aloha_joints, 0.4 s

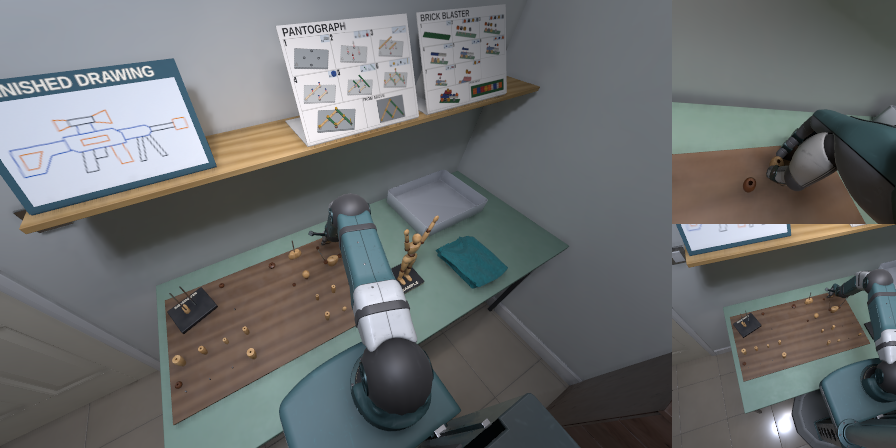R joints 17 77 75 -11 28, 708 -164 24, 16 25 -96, 78 -62 -3, 6, tips 16 31 124, 16 61 125, 7 44 68. Torso joints 755. Base. Head -28 47. Camera 11 136 947, 61 -32 -73, -46 -89 0
[0.291, 1.349, 1.301, -0.187, 0.487, 0.07, 0.016, 0.031, 0.124, 0.016, 0.061, 0.125, 0.007, 0.044, 0.068, 0.755, 0.000, 0.000, 0.000, -0.481, 0.818]

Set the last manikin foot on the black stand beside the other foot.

[0.292, 1.325, 1.321, -0.182, 0.487, 0.00, 0.017, 0.035, 0.123, 0.016, 0.056, 0.124, 0.007, 0.044, 0.068, 0.755, 0.000, 0.000, 0.000, -0.481, 0.818]
